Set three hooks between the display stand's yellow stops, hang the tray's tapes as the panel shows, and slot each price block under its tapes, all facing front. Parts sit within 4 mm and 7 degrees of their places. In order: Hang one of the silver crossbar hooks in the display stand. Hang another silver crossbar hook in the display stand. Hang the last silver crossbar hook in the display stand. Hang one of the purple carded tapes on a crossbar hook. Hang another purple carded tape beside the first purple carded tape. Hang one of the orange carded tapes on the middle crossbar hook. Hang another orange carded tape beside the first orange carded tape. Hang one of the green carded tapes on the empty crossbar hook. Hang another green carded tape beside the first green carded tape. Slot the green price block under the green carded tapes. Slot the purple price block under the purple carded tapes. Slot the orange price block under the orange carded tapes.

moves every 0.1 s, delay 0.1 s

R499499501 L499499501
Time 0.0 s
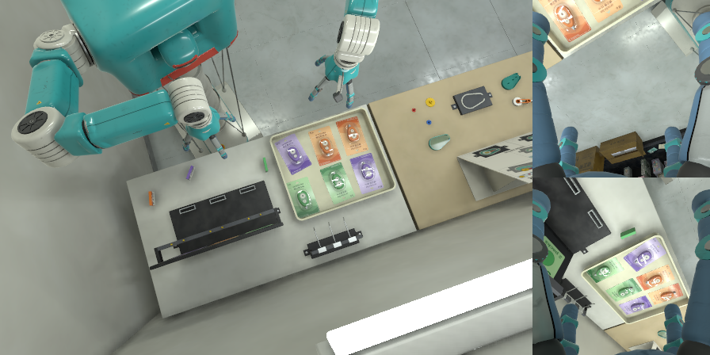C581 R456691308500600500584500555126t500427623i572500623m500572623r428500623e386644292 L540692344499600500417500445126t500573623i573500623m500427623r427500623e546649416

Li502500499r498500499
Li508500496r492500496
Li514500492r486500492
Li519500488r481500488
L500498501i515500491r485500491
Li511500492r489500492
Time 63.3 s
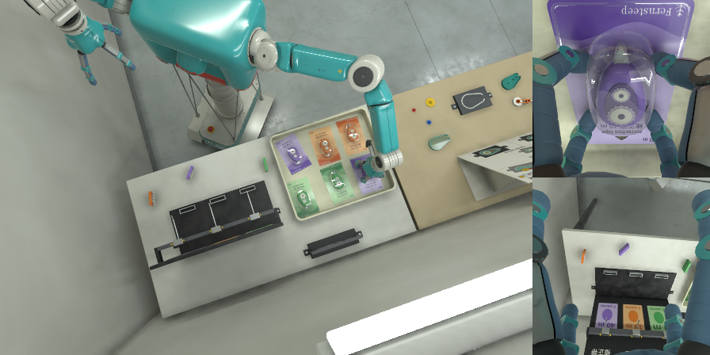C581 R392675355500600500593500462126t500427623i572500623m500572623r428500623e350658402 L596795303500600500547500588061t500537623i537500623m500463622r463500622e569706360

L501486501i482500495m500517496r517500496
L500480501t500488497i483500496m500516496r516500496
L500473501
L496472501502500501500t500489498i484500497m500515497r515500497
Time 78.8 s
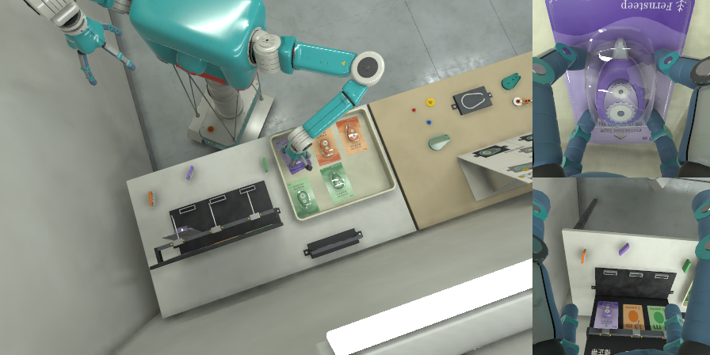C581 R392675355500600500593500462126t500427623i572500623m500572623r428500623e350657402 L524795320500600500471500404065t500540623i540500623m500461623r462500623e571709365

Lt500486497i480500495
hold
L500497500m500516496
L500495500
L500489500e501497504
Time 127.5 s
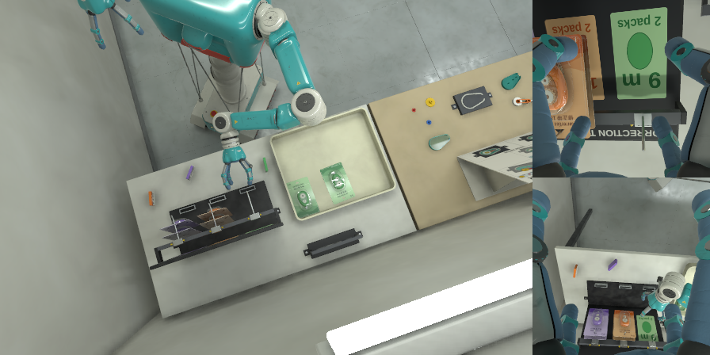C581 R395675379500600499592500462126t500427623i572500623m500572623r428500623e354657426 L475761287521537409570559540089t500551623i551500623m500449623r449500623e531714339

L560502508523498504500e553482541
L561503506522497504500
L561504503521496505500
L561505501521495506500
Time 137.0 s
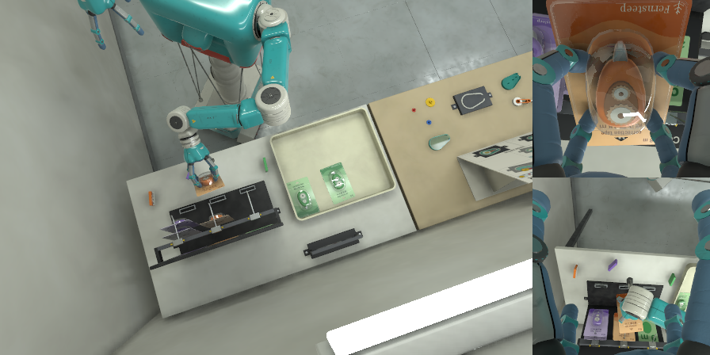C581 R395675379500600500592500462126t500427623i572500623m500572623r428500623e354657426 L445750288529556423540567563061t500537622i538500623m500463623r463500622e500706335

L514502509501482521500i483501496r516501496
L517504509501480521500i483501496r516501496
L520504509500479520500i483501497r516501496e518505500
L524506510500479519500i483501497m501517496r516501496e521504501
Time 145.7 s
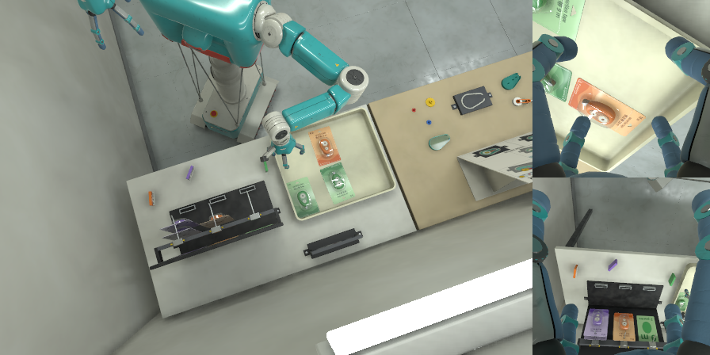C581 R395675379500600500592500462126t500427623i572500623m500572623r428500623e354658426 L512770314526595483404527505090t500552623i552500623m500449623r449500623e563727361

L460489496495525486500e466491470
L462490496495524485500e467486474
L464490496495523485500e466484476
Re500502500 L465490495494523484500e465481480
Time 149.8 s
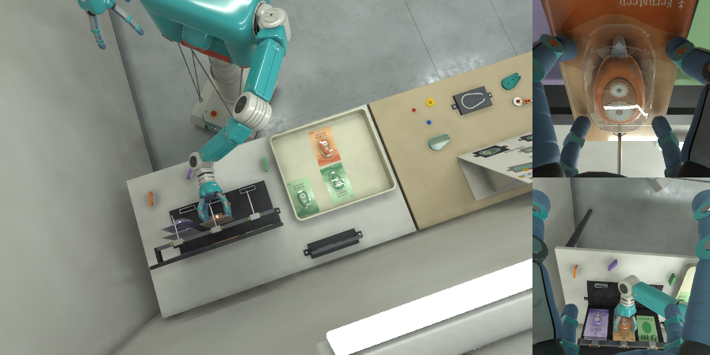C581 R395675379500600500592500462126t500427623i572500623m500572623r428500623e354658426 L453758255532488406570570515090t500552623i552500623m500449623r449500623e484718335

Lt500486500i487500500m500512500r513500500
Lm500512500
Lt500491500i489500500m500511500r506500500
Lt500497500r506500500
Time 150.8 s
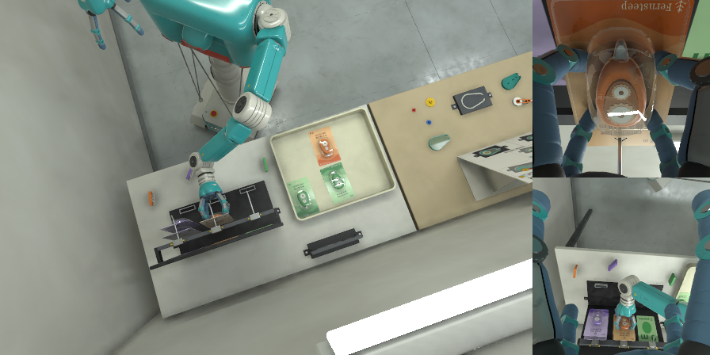C581 R395675379500600500592500462126t500427623i572500623m500572623r428500623e354658426 L453758255532488406570570515062t500538623i539500623m500463622r464500622e484718335

Li482501495
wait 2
L502498497499501499500
L503497494498501499500
L503498494498500499500e505510498
L502500496498500499500i482501496r516501496
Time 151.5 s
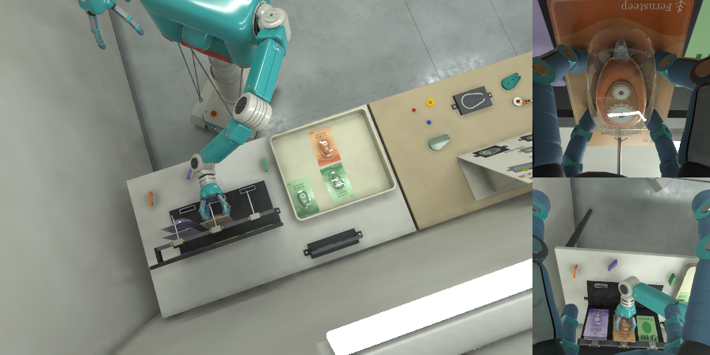C581 R395675379500600500592500462126t500427623i572500623m500572623r428500623e354658426 L454758253531486406571569513062t500538623i539500623m500463622r464500622e484718335

Li482501496r516501496
L500499500i482501495r516501496
Li482502495r516501496
Li482502495r516502496
Li482502495r516502496
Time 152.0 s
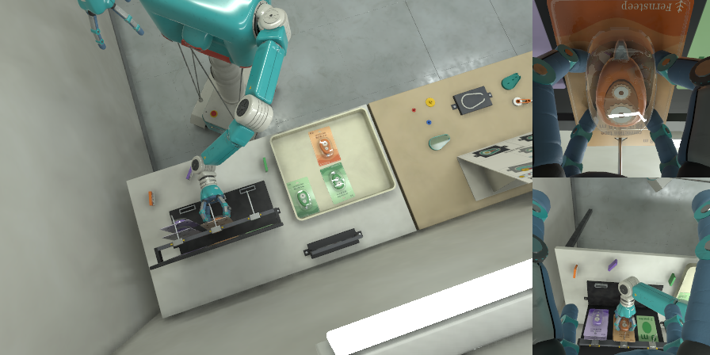C581 R395675379500600500592500462126t500427623i572500623m500572623r428500623e354657426 L454758252531484406571569512062t500538623i538500623m500463622r464500622e485721334

Li482502496r516502496
Li482502496r516502496
Li482502495r516502496
Li482502495m501516496r516502496
Li482502495m501516496r516502496
Li482502495m501516496r516502496
Lt500491498i486502497m501512498r512502498
Lt500497499i495501499m500504499r504501499
Lt500501500i501500500m500499500r499500500
Lt500502500i502500500m500498500r498500500
Lt500503500i503500500m500497500r497500500
Lt500504500i504500500m500496500r496500500
Lt500512500i512500500m500488500r487500500
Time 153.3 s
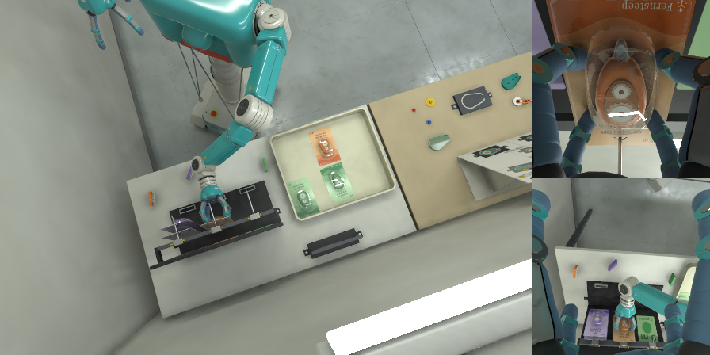C581 R395675379500600500592500462126t500427623i572500623m500572623r428500623e354657426 L454758252531484406571569512068t500542623i542500623m500460623r461500623e485721334

Lt500510500i510500500
Li507500500
Lt500502500m500496500r496500500
hold
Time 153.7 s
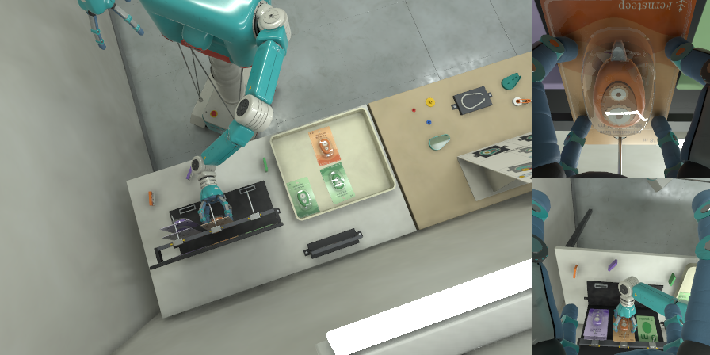C581 R395675379500600500592500462126t500427623i572500623m500572623r428500623e354657426 L454758252531484406571569512088t500552623i551500623m500450623r449500623e485721334

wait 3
L500498502
L499498504
L498498509
L496499515
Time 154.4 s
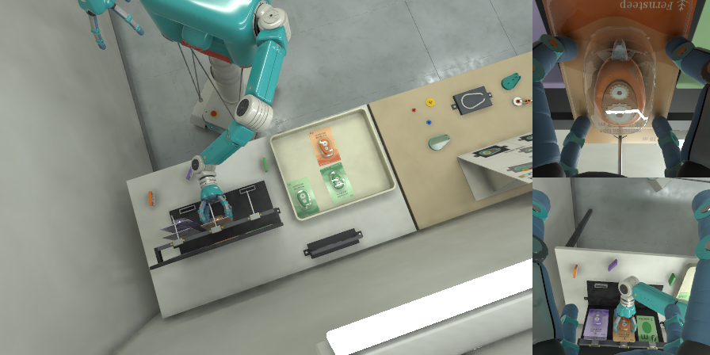C581 R395675379500600500592500462126t500427623i572500623m500572623r428500623e354657426 L454758252531484406571569512090t500552623i551500623m500449623r448500623e485721334

L493498523
L491498529
L491498531
L491499530
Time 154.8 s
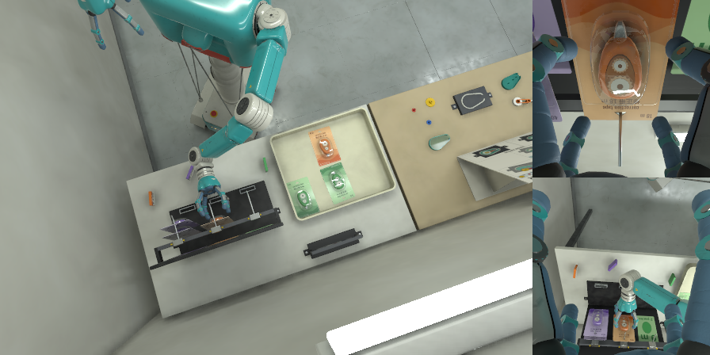C581 R395675379500600500592500462126t500427623i572500623m500572623r428500623e354657426 L451758262531484406571569512090t500552623i551500623m500449623r448500623e485719334

L493498526501500501500
L495498520502499503500e498495501
L501498513504498508500e502493500
L505499509506498513500
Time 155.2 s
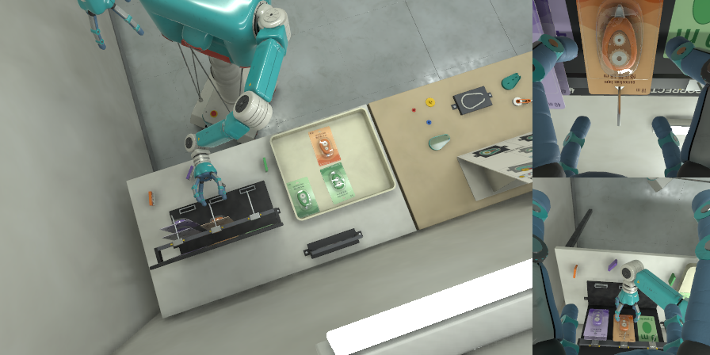C581 R395675379500600500592500462126t500427623i572500623m500572623r428500623e354658426 L448758273532486406570570513090t500552623i551500623m500449623r448500623e484716335

L509498507508497518500
L512500508510495521500
L515500509510493523500
L517500510509491524500e523497498
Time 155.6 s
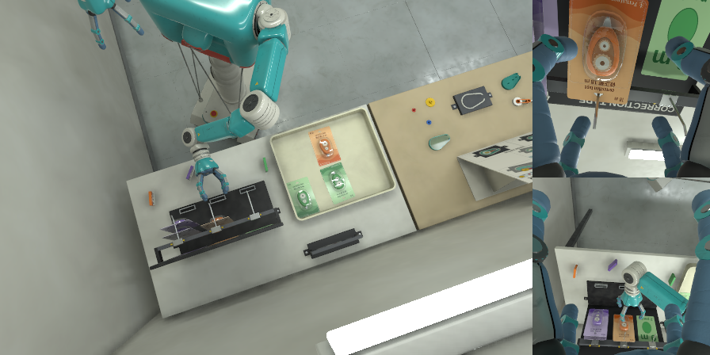C581 R395675379500600500592500462126t500427623i572500623m500572623r428500623e354658426 L451759276537507407549583526090t500552623i551500623m500449623r448500623e491714334

L521500511508488524500e524497499
L524501512508486523500e525500499
Re500501500 L527502513507484522500e527501500
L530502514505482521500e526502501
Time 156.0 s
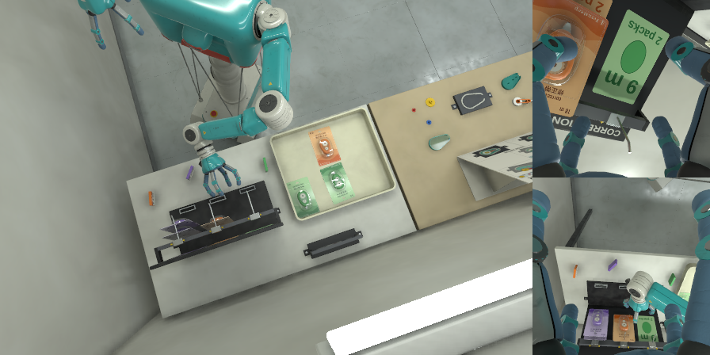C581 R395675379500600500592500462126t500427623i572500623m500572623r428500623e354657426 L461761281546533417511590543090t500552623i551500623m500449623r448500623e502713333

L532503514504481520500e527502502
L533502514503481520500e527492505
L534504515502480520500e530491507
L534503515502479519500
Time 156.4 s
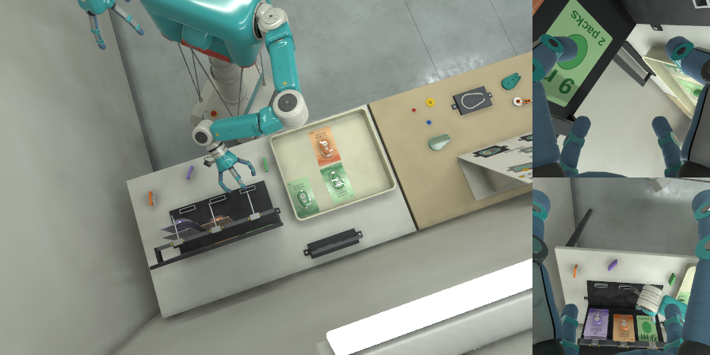C581 R395675379500600500592500462126t500427623i572500623m500572623r428500623e354657426 L475763288553554434470584545090t500552623i551500623m500449623r448500623e515712335

L534503514501478518500
L535504514500478518500
L535504514500478518500
L536504514500478518500
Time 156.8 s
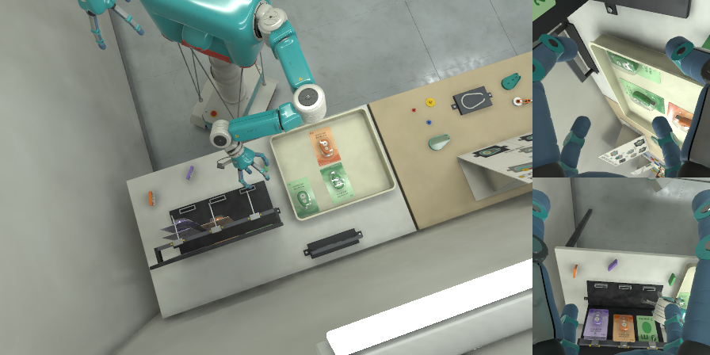C581 R395675379500600500592500462126t500427623i572500623m500572623r428500623e354657426 L490765294553570453435570530090t500552623i551500623m500449623r448500623e529712339

L536504514499478517500
L535504514499478517500
L535504513499478517500
L536504513499478517500
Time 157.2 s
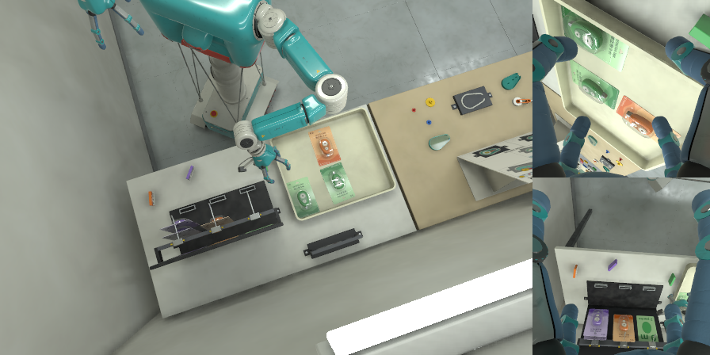C581 R395675379500600500592500462126t500427623i572500623m500572623r428500623e354657426 L505768301546583469413549503090t500552623i551500623m500449623r448500623e546712347

L537505514499478517500
L537505515500478517500
L537505515501478517500
L537506515501477516500
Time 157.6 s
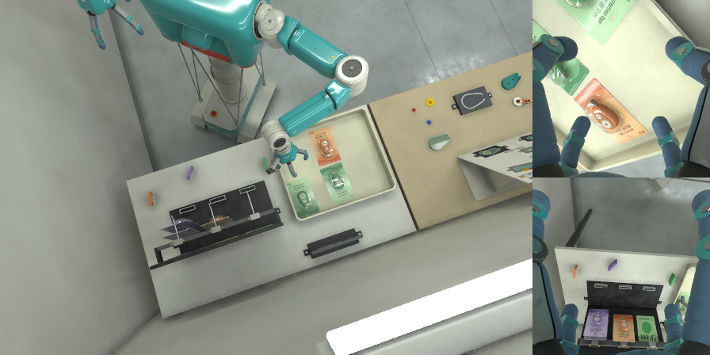C581 R395675379500600500592500462126t500427623i572500623m500572623r428500623e354657426 L521771307531593481408525471090t500552623i551500623m500449623r448500623e560709362

L539507516502477515500
L540507517503477514500
L541508518503476513500
L541509519503476511500
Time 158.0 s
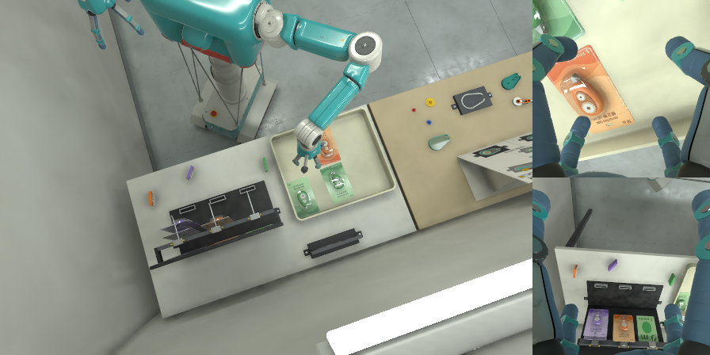C581 R395675379500600500592500462126t500427623i572500623m500572623r428500623e354657426 L537775315514599492420506440090t500552623i551500623m500449623r448500623e569705378

L537508519503478508500
L531507517503482505500
L524505513502486503500
L518504510501490501500
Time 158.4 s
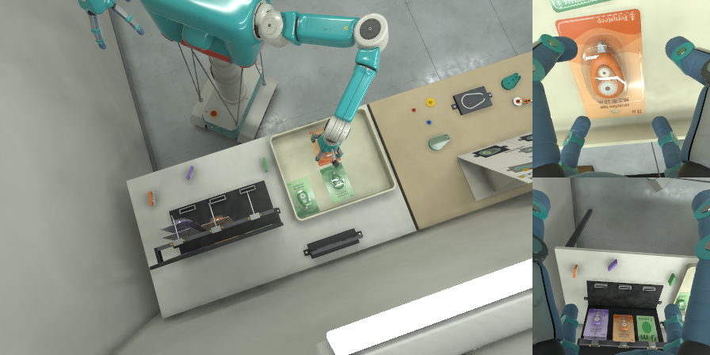C581 R395675379500600500592500462126t500427623i572500623m500572623r428500623e354657426 L553779323502600499444500417090t500552623i551500623m500449623r448500623e573701389

L510501506501495500500
hold
L500499500500500500500
hold
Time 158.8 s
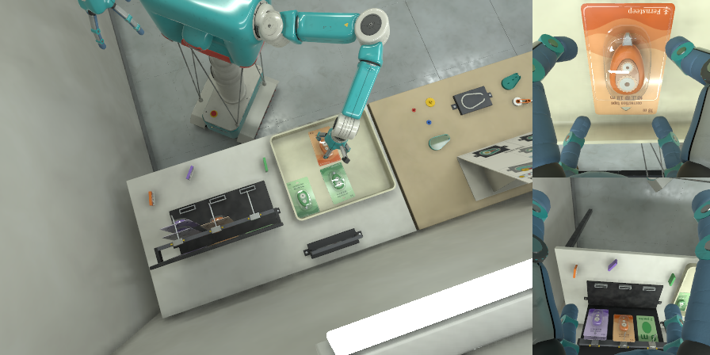C581 R395675379500600500592500462126t500427623i572500623m500572623r428500623e354657426 L558780325501600501452501412090t500552623i551500623m500449623r448500623e573700391

L499500501
L498503503
L496507504
L496508505
L497508505e495492496
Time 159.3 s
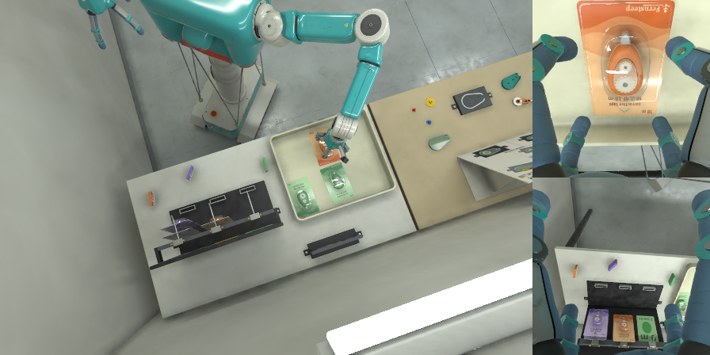C581 R395675379500600500592500462126t500427623i572500623m500572623r428500623e354657426 L557782326501600501452501412090t500552623i551500623m500449623r448500623e573700391

L496511504e492488492
L496518503e492493488
L498522502e494498487
L500520501e495500487
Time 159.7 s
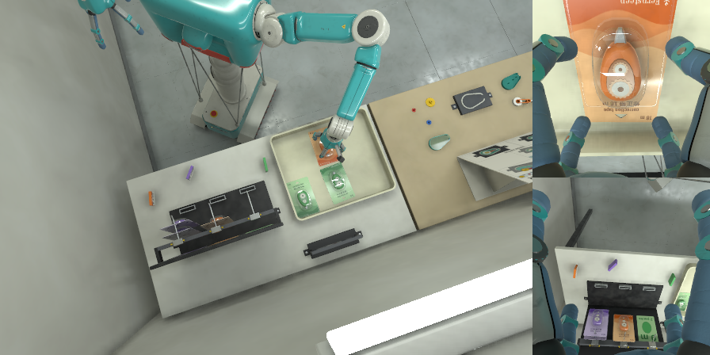C581 R395675379500600500592500462126t500427623i572500623m500572623r428500623e354657426 L555788328501600501452501412090t500552623i551500623m500449623r448500623e570697388

L501515501e496501489
L501509501e497501493
hold
hold
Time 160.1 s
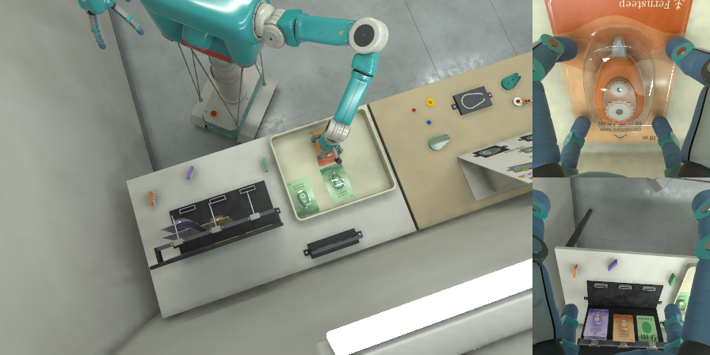C581 R395675379500600500592500462126t500427623i572500623m500572623r428500623e354657426 L555795328501600501453501412090t500552623i551500623m500449623r448500623e569697384

L500498501t500497500i498500500m500502500r502500500
Lt500488500i489500500m500511500r511500500
Lt500487500i487500500m500512500r513500500
Li488500500m500512500r512500500
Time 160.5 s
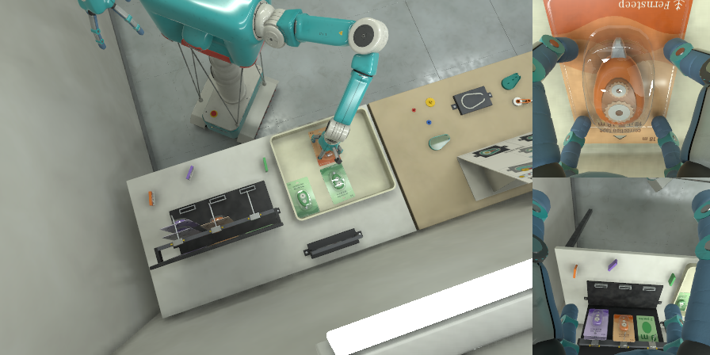C581 R395675379500600500592500462126t500427623i572500623m500572623r428500623e354657426 L555795328501600500453501412084t500548623i549500623m500451623r451500623e569697384

Li495500500m500505500r505500500
Lt500499500i499500500m500501500r501500500
Lt500494499i491500499m500508499r508500499
Lt500488497i483500496m500516496r516500496
Lt500486497i479500495m500520495r520500495
L500498500
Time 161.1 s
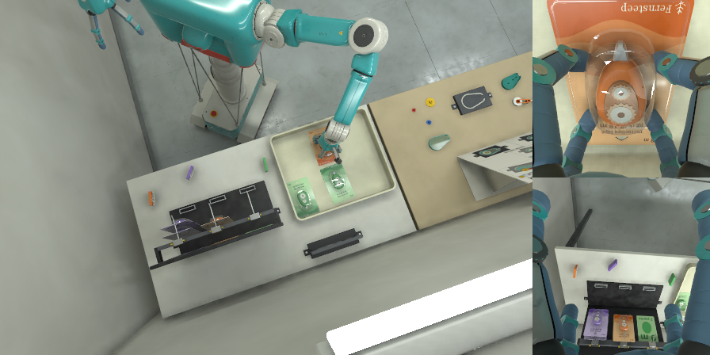C581 R395675379500600500592500462126t500427623i572500623m500572623r428500623e354657426 L555795328501600501453501412062t500538623i538500623m500463623r463500623e569697384

L500496500t500487497
L500490501t500488497m500517496r517500496
L500483501t500489497i482500495m500516496r516500496
L500476501i483500496m500515496
